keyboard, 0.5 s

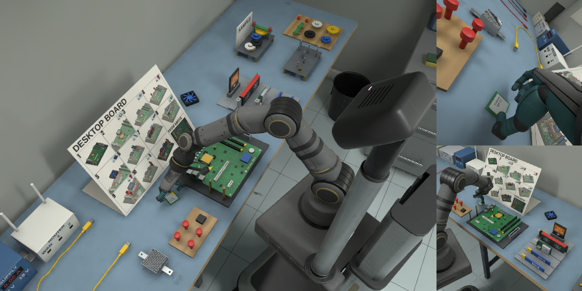R -156 1133 660, 0 100 0, -77 0 -64, 30, tips 13 10 91, 13 69 91, 5 36 62. Base. Camera 1157, 0 79 61, 100 0 0

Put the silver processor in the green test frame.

> f23 w1
